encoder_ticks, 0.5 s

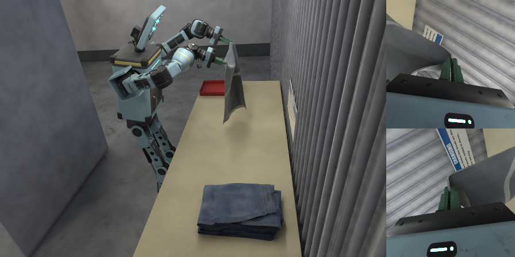R joints 118 33 -89 106 45 -78 2, 582 -119 523, 92 1 -40, -39 24 -89, 3. L joints 124 25 -87 92 56 -78 -8, 598 92 584, 89 -2 -45, 44 23 87, 4. Torso joints 516. Base. Camera 782 -1735 1127, -22 81 -54, 97 20 -10
3393,2420,1034,3256,2564,1159,2070,3,3461,2335,1057,3095,2686,1165,1962,4,516,0,0,2048

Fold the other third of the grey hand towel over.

3460,2400,1048,3144,2714,1173,1802,4,3477,2331,1038,3083,2726,1153,1817,4,516,0,0,2048
